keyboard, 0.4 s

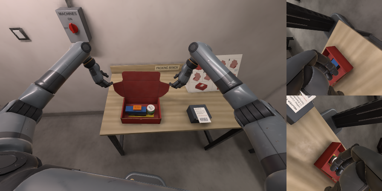R 205 475 521, -42 75 51, -21 46 -86, 36, tips 17 21 124, 26 73 124, 6 73 125, -15 73 121. L -233 473 528, 43 74 52, -18 -49 85, 36, tips 17 -20 124, 26 -73 124, 6 -73 124, -15 -73 121. Base. Head 8 50. Camera 722, 0 77 64, 100 0 0

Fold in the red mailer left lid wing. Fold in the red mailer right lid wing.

R> a22 f22 s3 k2 e1 j1 L> d23 f22 s4 k2 q1 l1 x1
